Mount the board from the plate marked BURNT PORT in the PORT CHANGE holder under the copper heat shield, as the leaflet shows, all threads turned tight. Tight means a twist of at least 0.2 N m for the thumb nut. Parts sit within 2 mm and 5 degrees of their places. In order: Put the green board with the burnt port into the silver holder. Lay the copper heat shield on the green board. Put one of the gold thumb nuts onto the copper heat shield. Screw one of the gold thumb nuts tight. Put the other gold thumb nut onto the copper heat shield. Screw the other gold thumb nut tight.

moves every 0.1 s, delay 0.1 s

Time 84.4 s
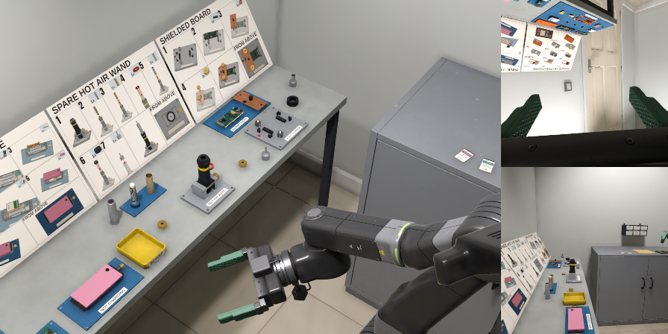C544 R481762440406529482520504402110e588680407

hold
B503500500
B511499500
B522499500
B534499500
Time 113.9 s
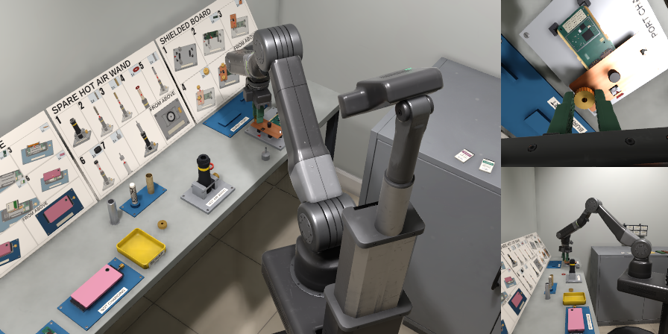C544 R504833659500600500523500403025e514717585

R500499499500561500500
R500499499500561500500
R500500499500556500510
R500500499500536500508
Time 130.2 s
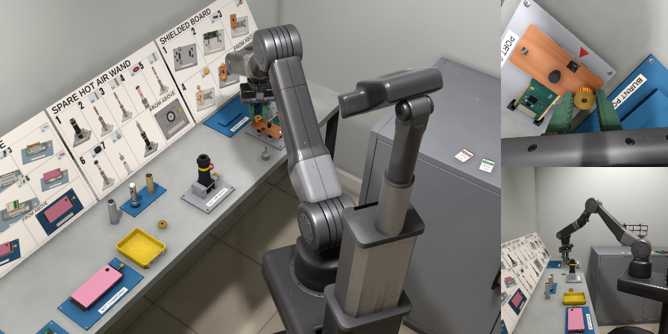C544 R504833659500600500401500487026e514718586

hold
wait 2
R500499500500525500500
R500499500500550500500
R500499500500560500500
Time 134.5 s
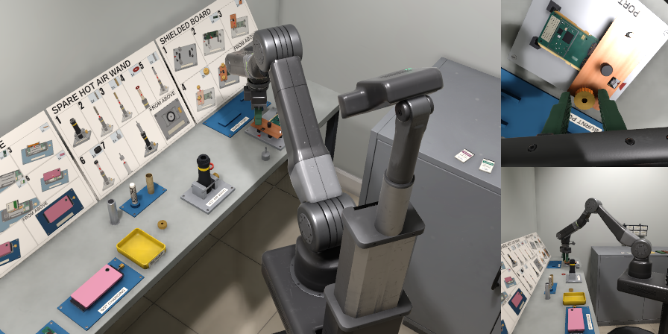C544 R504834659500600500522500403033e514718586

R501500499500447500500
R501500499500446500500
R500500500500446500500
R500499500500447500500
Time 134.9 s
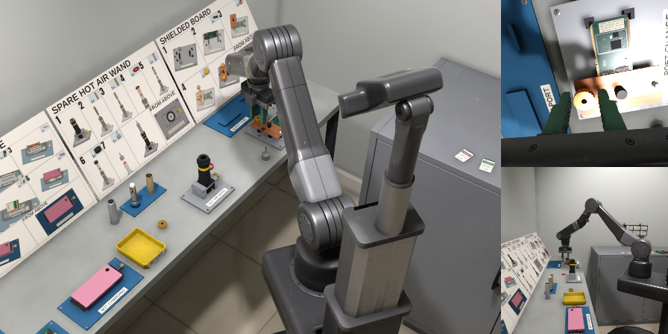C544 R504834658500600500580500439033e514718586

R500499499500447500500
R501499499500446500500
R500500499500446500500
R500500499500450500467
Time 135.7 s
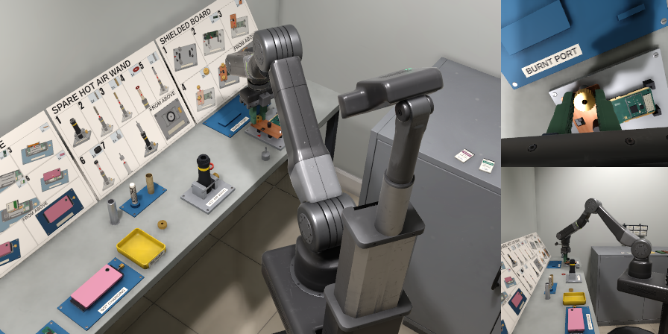C544 R504834659500600500581500559025e514718586

hold
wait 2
R500499499500523500500
R500499499500545500500
R500499499500553500500
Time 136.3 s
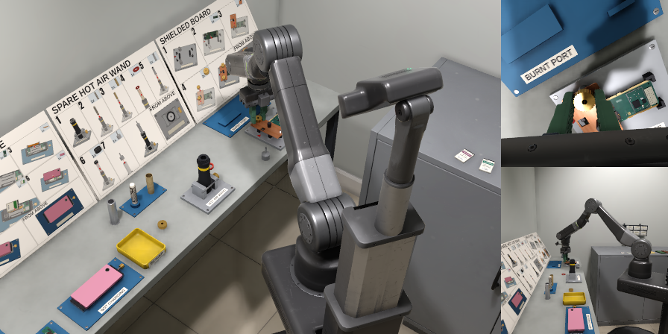C544 R504834659500600500592500539025e514718586

R500499499500553500500
R500499499500553500500
R501499499500553500500
R501499499500554500500
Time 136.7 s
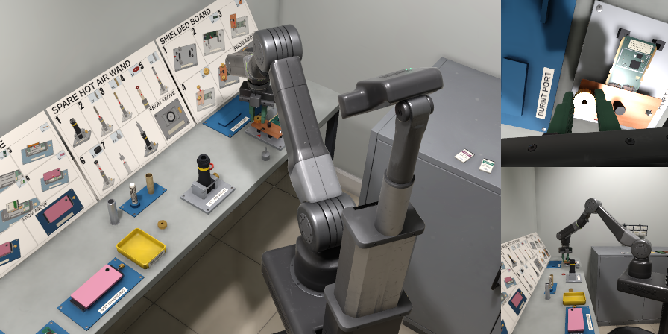C544 R504834659500600500593500463025e514718586

R500499499500554500500
R500499499500554500500
R500499499500554500500
R500499499500553500500
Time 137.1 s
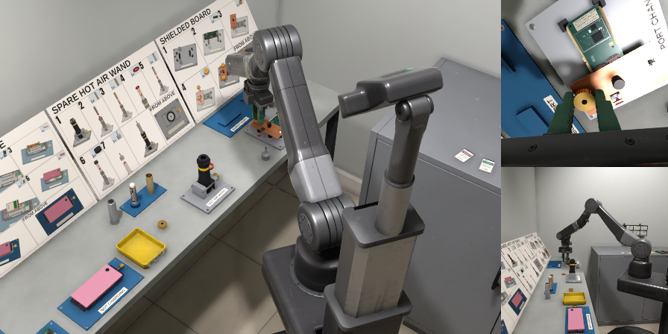C544 R504834659500600500538500407025e514718586

R500499499500553500500
R500499499500554500500
R501499499500554500500
R501499499500554500500
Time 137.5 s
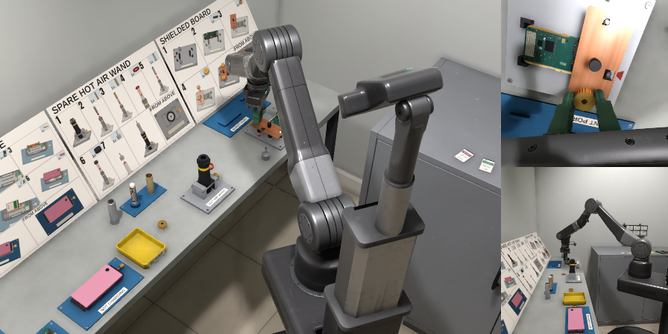C544 R504834659500600500453500412026e514718586

R500499499500551500511
R500499499500533500500
hold
hold
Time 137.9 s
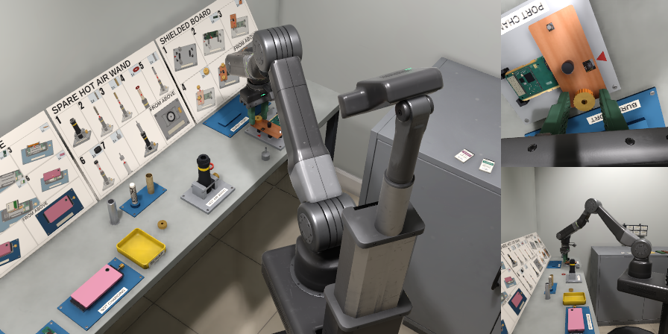C544 R504834658500600500417500444037e514718586

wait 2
R501497500
R500492499
R499481498
R497469495501497501512
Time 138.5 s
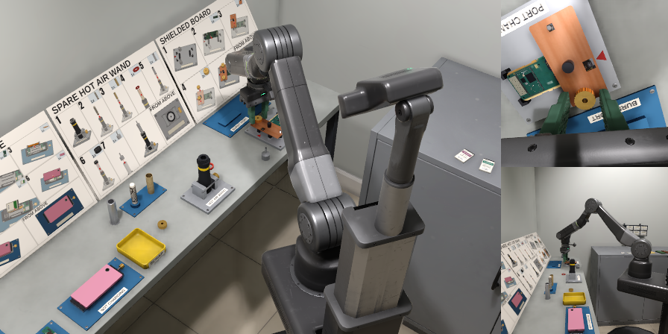C544 R504832658500600500417500444037e514716585

R491460486503489502500
R483455474505480503500
R474452460507470503500
R468453451509462502500
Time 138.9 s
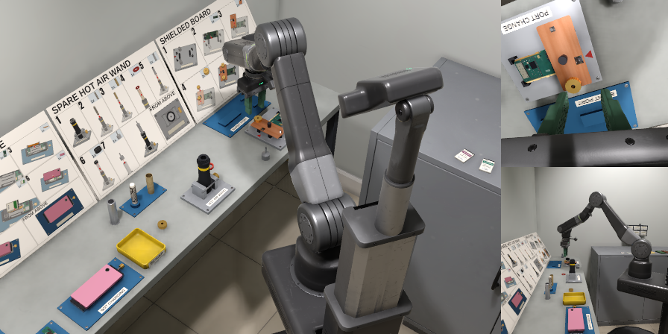C544 R500818653497600504427500432048e515706575

R465461446509459501500
R464471444508458499500
R464483444508457498500
R465492443507457497500
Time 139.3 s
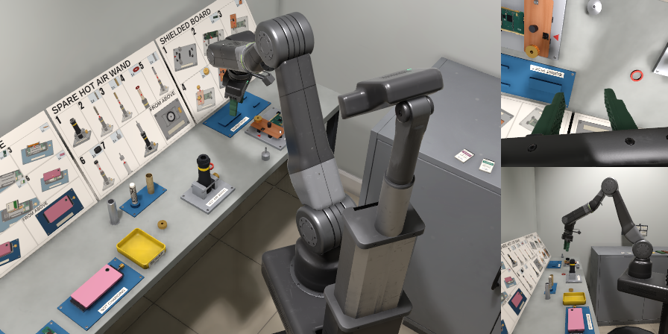C544 R484800628490599514484513402049e516688546

R465497443506458495500
R465499443506458494500
R465500443505458493500
R466500442503458493500
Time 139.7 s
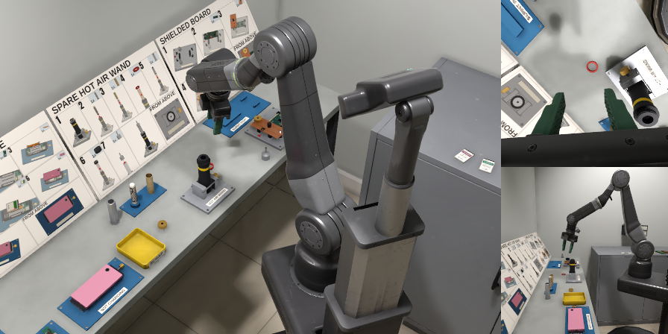C544 R470799607488598517539520410049e516684535

R466501442501458492500
R466502442500458492500
R466510442498458491500
R466520442497458491500
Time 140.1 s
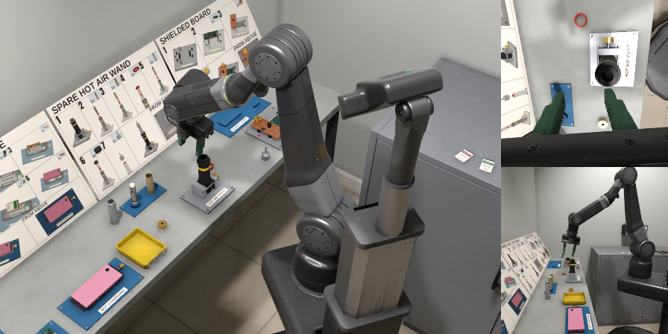C544 R455799582490599514586515452049e513683525

R467532444495459492500
R471541448494463493500
R478546461494472495500
R486547475495482497500
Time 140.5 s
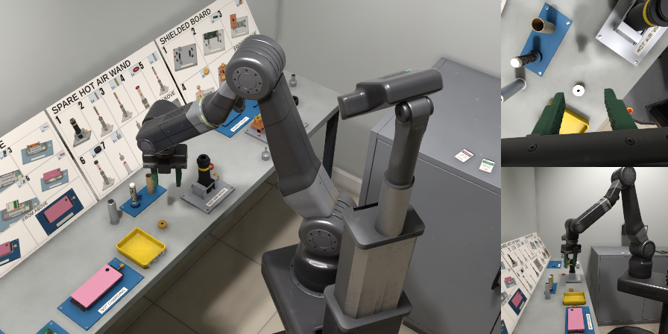C544 R442812558497600505600502509049e499687521

R494542488497491499500
R499535496
R501523499
R501512500
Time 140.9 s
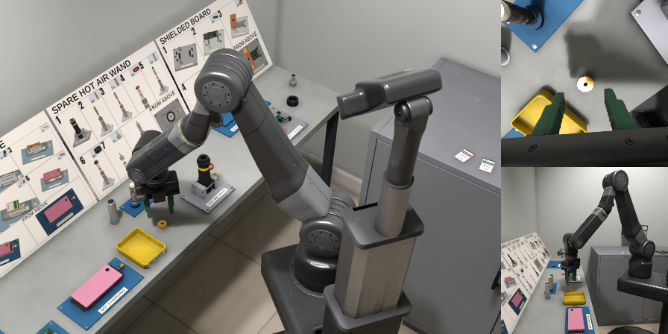C544 R438829552500600500597500526049e484696522

hold
R501500500
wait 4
R501500501
hold
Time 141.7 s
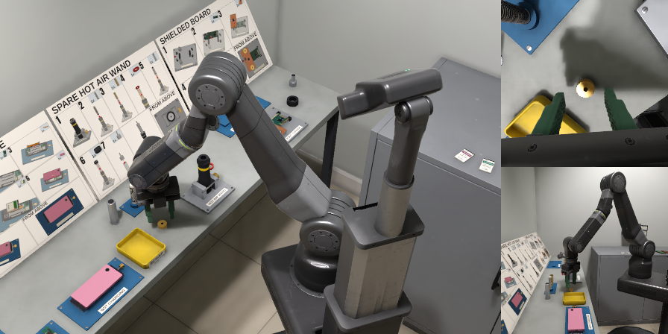C544 R438833552500600500597500525049e482698523

hold
hold
R501502500500500500490
R502506500
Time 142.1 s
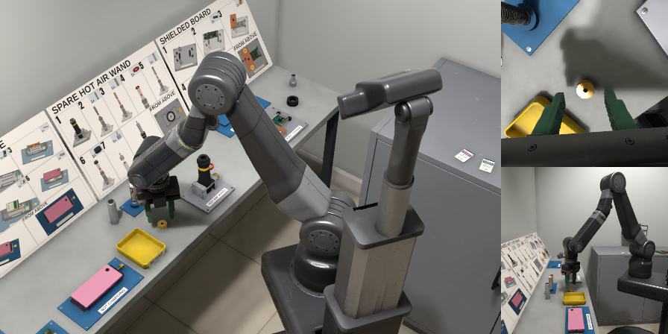C544 R438833552500600500597500525049e482698523

R502512500
R501516500
R501514500
R501509500
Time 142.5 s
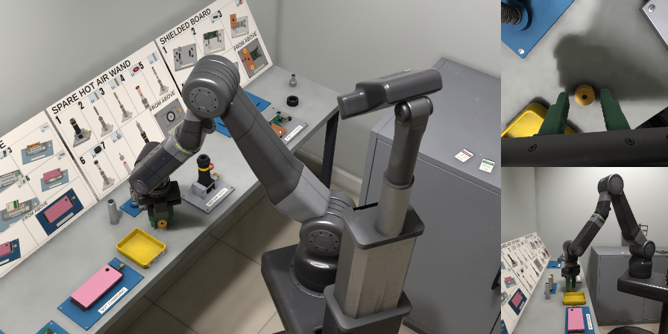C544 R438839552500600500597500525039e478700524

hold
hold
R501499499500500500479
hold
hold
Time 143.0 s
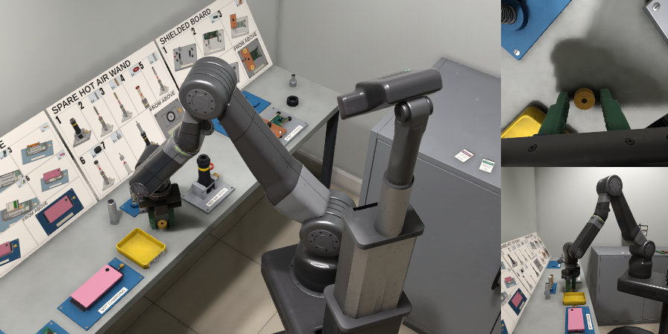C544 R438840552500600500597500525039e477702524

hold
hold
hold
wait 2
R500497500500500500490
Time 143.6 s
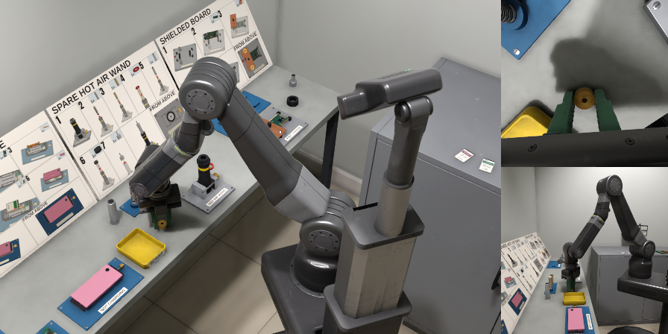C544 R438840552500600500597500525025e477702524

R500492500
R501482500
R502472500
R501463500
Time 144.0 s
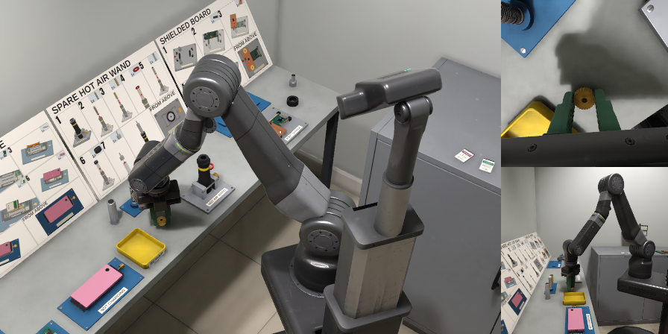C544 R438833552500600500597500525025e482698523

R501457501500499500500
R504454503500497500500
R509454508500493500500
R518456519500483500500
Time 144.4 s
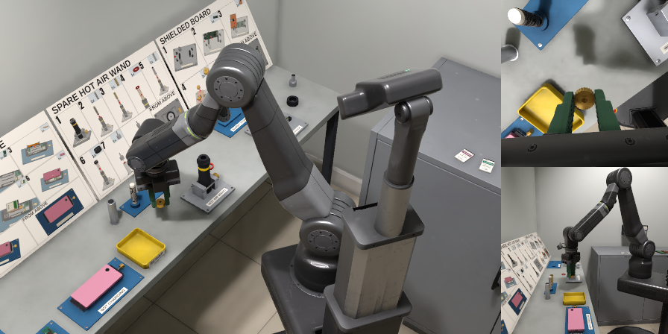C544 R439817553500600500596500529025e491691521

R528459531500472500500
R537467541500464500500
R542476546500459499500
R544488548501457499500
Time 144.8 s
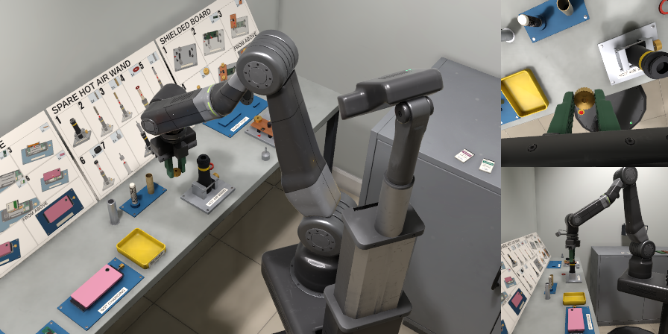C544 R454800569499600499569501572025e510683524

R544496549501456500500
R544499549501456500500
R544500549501456499500
R544500548501456499500
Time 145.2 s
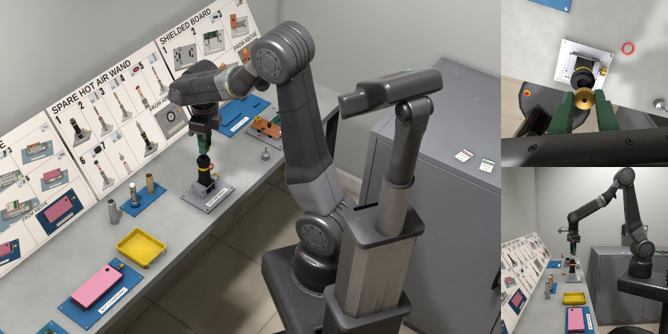C544 R470799588499600499519501598025e514683529

R544501549501456500500
R544501549501456500500
R544503549501457499500
R544509548501457499500
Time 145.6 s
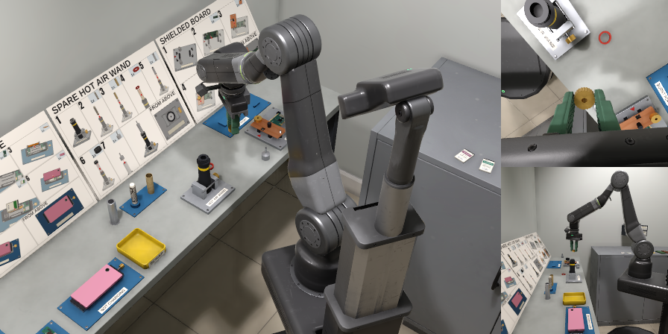C544 R490799611499600499449500586025e519686542

R544518548501456500500
R544529549501456500500
R544539549501457500500
R542545546501459500500
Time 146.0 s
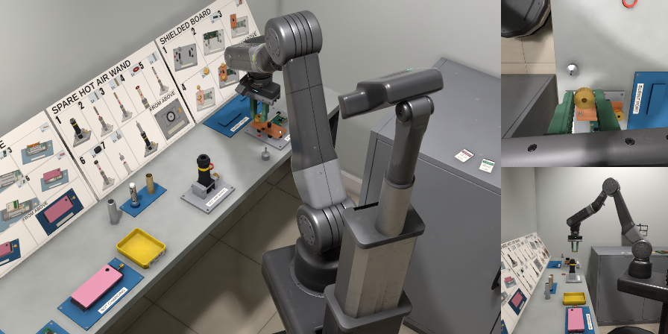C544 R507808629499600499411500546025e521691555

R538546541501462500500
R527541530501472499500
R517534518501483499500
R508523508501492500500
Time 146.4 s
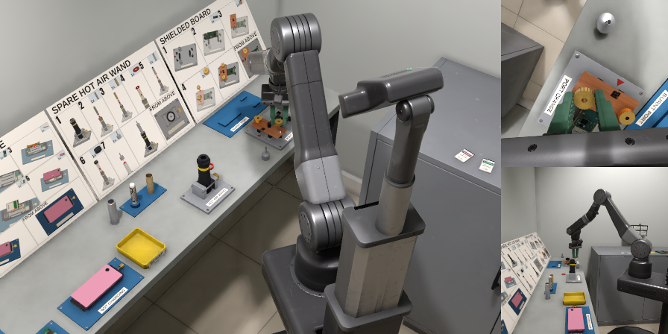C544 R521826644500600499400500500025e524703575

R503512502501497500500
R500504500
hold
hold
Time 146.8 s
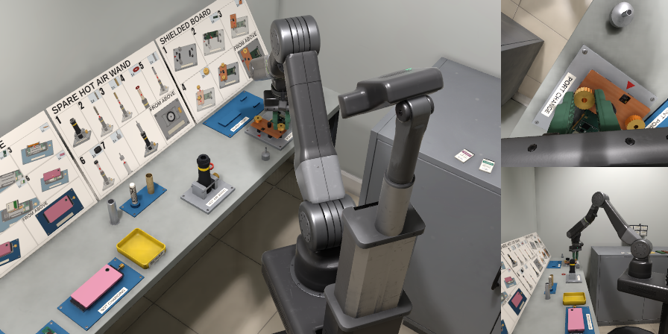C544 R522831646500600500400500495025e524707579

R500500499
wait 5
R499499498
hold
hold
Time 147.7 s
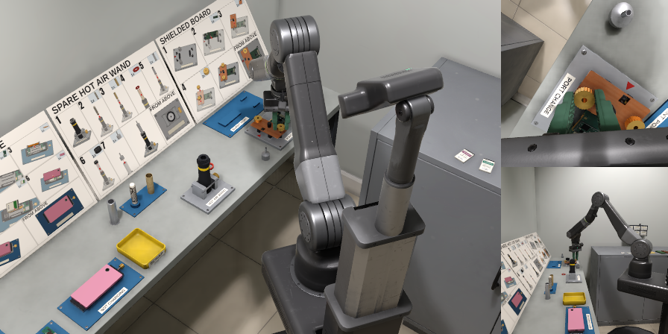C544 R522831645500600500400500495025e523707579

hold
R500501500
R500502500
R500503499
R501503499
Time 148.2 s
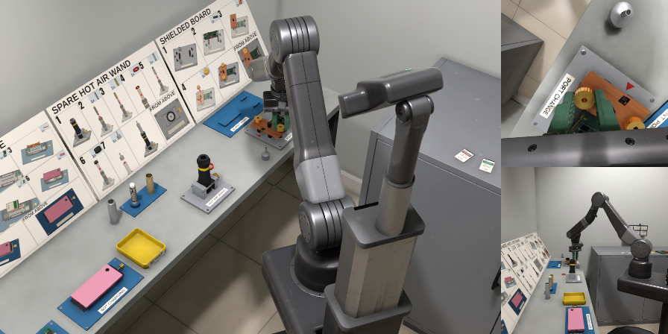C544 R522832646500600500400500495025e523708580

R501502499
R500502499
hold
hold
hold
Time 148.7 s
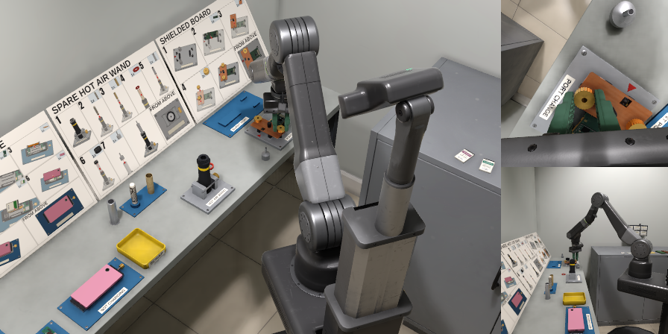C544 R522833646500600500400500495025e523708580

R500501499500525501500
R500500499500550501500
R500500499500560500500
R500500499500561500500
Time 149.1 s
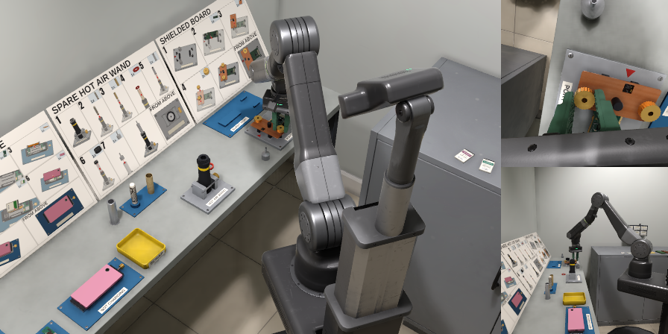C544 R522833645500600500408500540025e523708580

R499500499500561500500
R499500499500561500500
R499500500500561500500
R499500500500560500500
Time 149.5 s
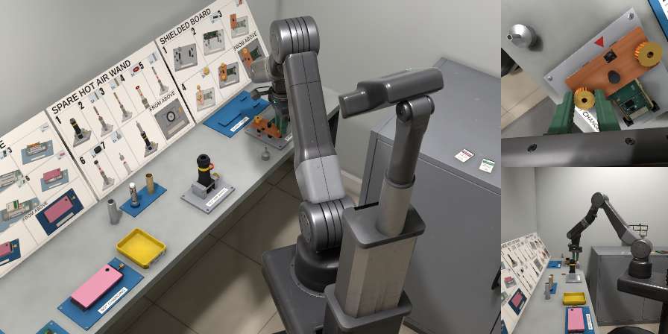C544 R522833645500600500486500599025e523708580

R499500500500560500500
R499500500500561500500
R499500500500561501500
R499500500500560501500
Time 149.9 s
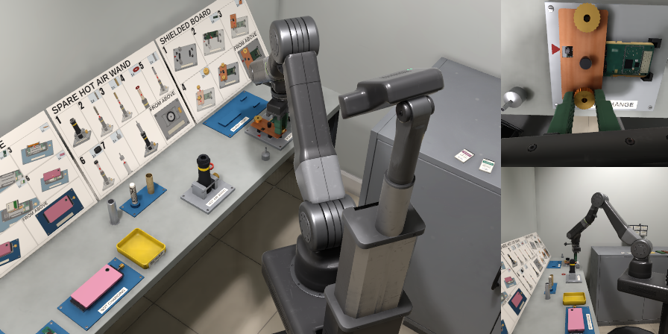C544 R522833645500600500568500573025e523708580

R499500500500560500500
R499500500500561500500
R499500500501561500500
R500500500501561500500
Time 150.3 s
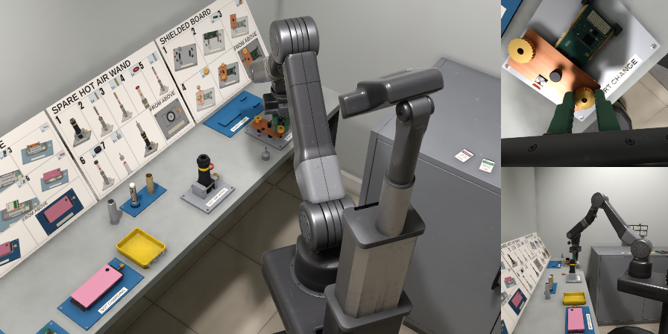C544 R522833645500600499600500504025e523708580

R500500500501561500500
R500500500501561500500
R500500500500560500500
R500500500500560500500
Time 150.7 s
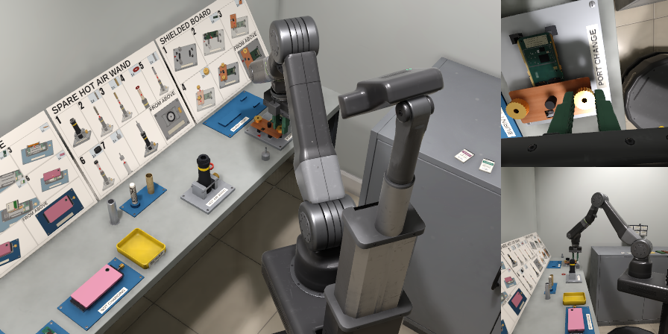C544 R522833645500600500565500424025e523708580

R500500500501561500500
R500500500501561500500
R500500500500561500500
R500500500500561500500
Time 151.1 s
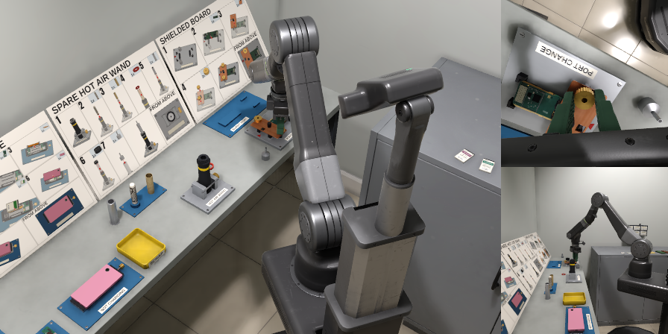C544 R522833645500600500481500402025e523708580

R500500500501560500500
R500500500500556500510
R500500500500536500509
hold
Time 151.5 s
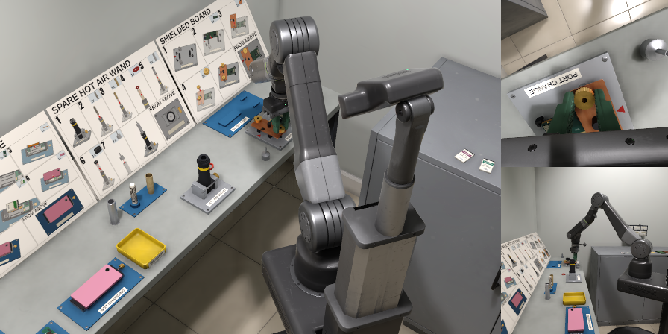C544 R522833645500600499415499448025e523709580

R500500499501502500500
R500499498500496500500
R500499499500475500500
R500499500500452500500
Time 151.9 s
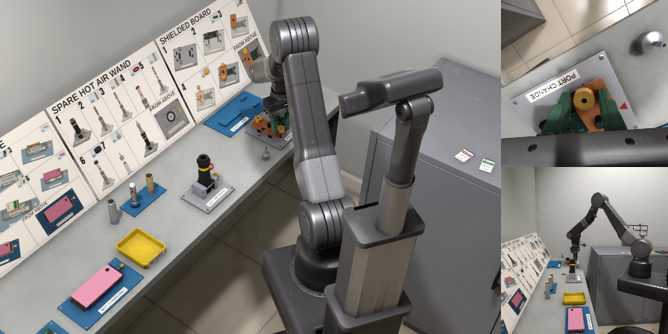C544 R522833646500600500420500439034e523709580

R500499499500442500500
R500499499500440500500
R501499499500439500500
R501499499500439500500
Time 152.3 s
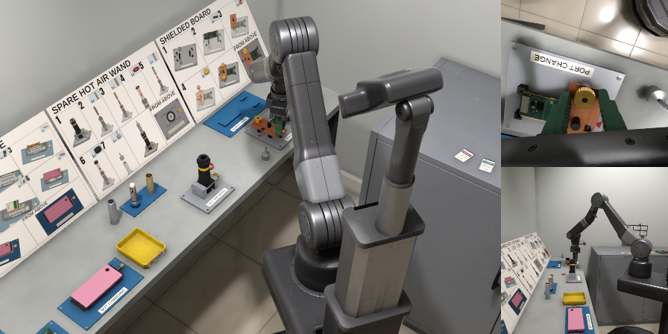C544 R522833646500600500485500401034e523709580

R500500499500440500500
R500500499500440501500
R500499499500439501500
R500499499500439500500
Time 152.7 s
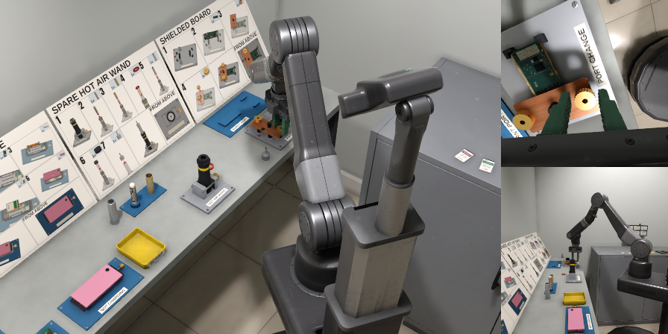C544 R522833645500600500567500426034e523709580

R500499499500439500500
R500500499500439500500
R500499500501440500500
R500499499501440500500
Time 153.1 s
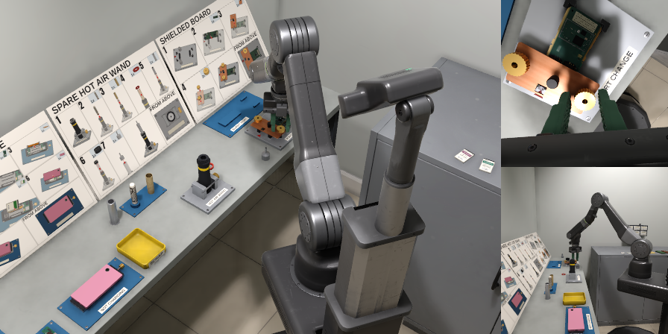C544 R522833646500600500600500507034e523708580

R500499499500439500500
R500499499500439500500
R500500500500440500500
R501499499500440500500
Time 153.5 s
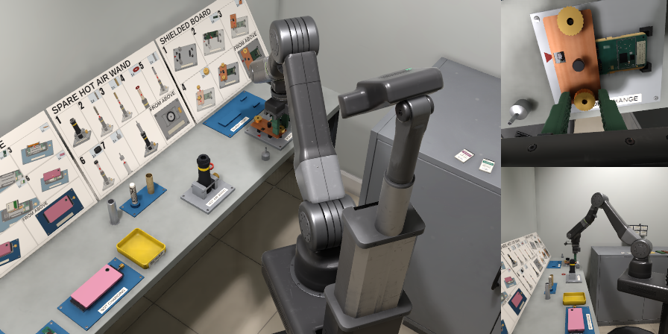C544 R521833646499600500557500582034e523708580

R501499499500439500500
R500499499501439500500
R500500499501440500500
R500499499500440500500
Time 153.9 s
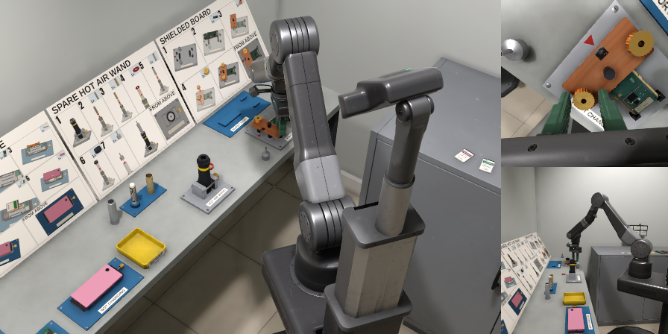C544 R522833646500600500471500596034e523708580

R500499499500439500500
R500499499501439500500
R500499499501439500500
R500499499500444500484
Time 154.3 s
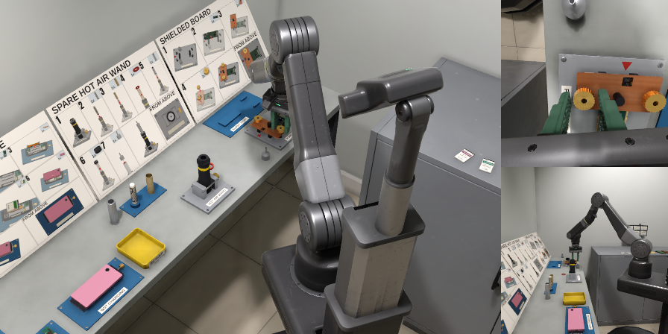C544 R522833645500600500407500537034e523708580

R500500500500465500500
R500500500500487500500
hold
hold
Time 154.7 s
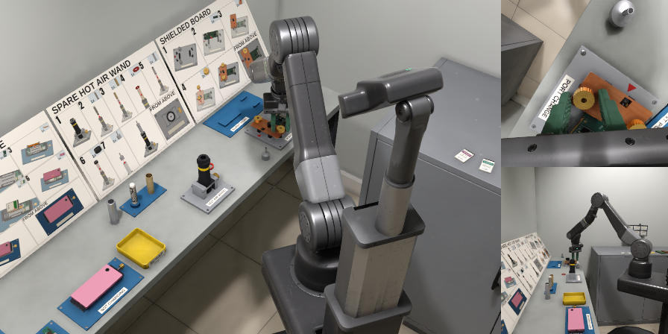C544 R522833646500600500400500495028e523709580

hold
hold
hold
R500499499500525500490
R500499499500550500500
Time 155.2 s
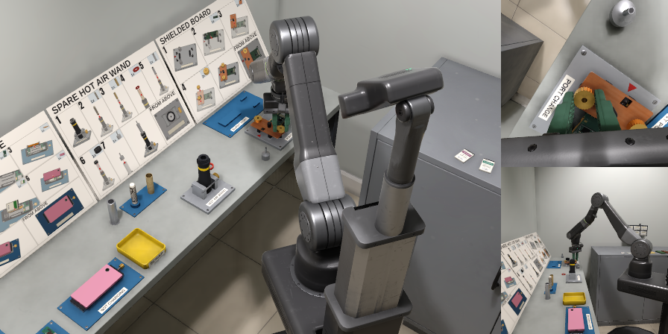C544 R522833646500600500400500499025e523709580

R500499499500559500500
R499499499500560500500
R499499499500561500500
R499499499500561500500
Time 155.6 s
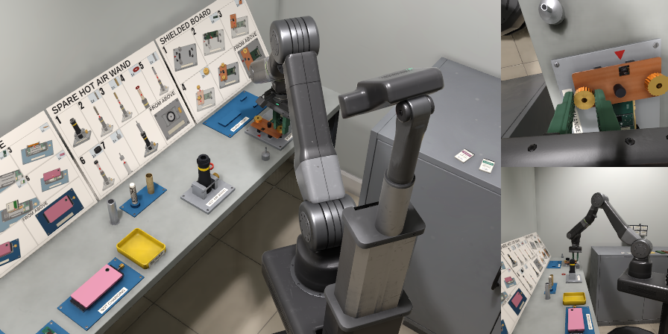C544 R522833646500600500435500576025e523709580

R499499499500560500500
R499499499500560500500
R499499500500561500500
R499499500500561500500
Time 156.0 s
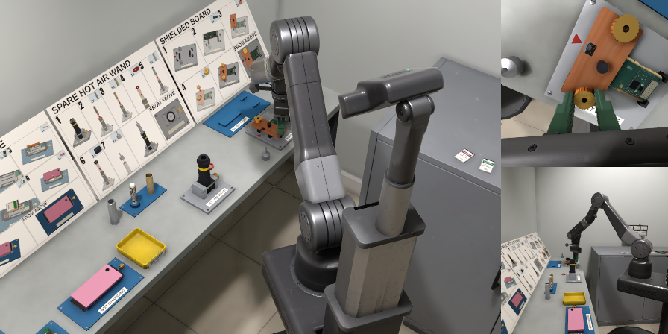C544 R522833645500600500519500598025e523708580

R499499500500561500500
R499499500500561500500
R499499501501560500500
R499499501501560500500
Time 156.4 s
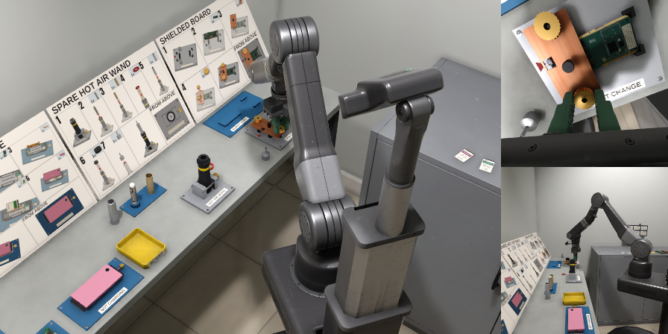C544 R522833645500600499589500546025e523709580

R499499501501561500500
R499499501501561500500
R500499501501560500500
R500499501501560500500
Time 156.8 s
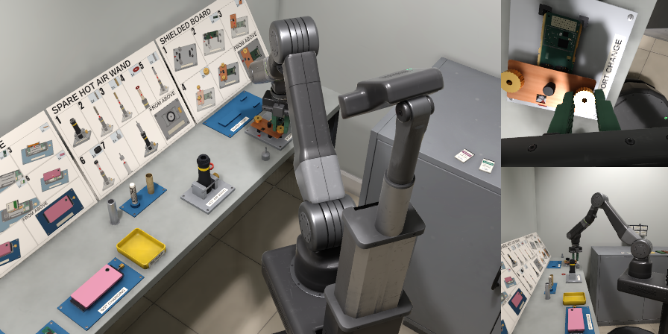C544 R522833645500600499592500460025e523709580

R500499501501561500500
R500499501501561500500
R500499500501561500500
R501499500500561500500
